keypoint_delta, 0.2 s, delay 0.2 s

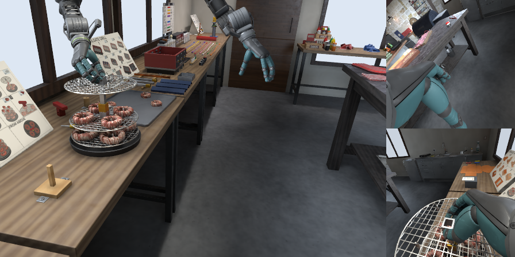R -305 265 965, 61 78 -14, -22 0 -98, 21, tips 14 28 124, 24 64 126, 7 65 125, -10 42 56. L 250 265 1099, 0 100 0, -75 0 66, 96, tips 15 12 123, 21 -106 124, 4 -106 125, -13 -107 122. Base. Camera 1368, 2 42 91, 100 -5 0

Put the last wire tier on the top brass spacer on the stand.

R500525499496500486503500516t502517495i498491497m500492497r500499501 L499500500501501500501501500 B500500500
